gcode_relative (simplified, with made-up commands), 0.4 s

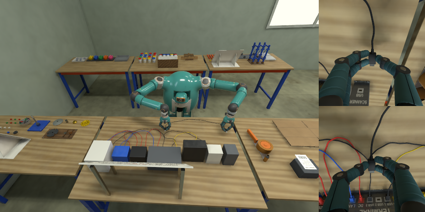R 439 -156 943, 1 2 -100, 0 100 2, 11, tips 0 -15 143, 12 14 146, -12 13 146. L 437 381 942, 7 -2 -100, 1 100 -2, 12, tips 0 16 145, 12 -14 146, -12 -13 146. Base. Camera 1382 -107 1966, -78 -8 -63, -6 100 -4

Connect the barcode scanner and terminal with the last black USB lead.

T1 G91 G1 X0.0 Y0.0 Z0.0 A0.0 B0.0 C0.0 S0.4
T2 G91 G1 X0.0 Y0.0 Z0.0 A0.0 B0.0 C0.0 S0.6
M100 (base) 30.8 22.6 0.0
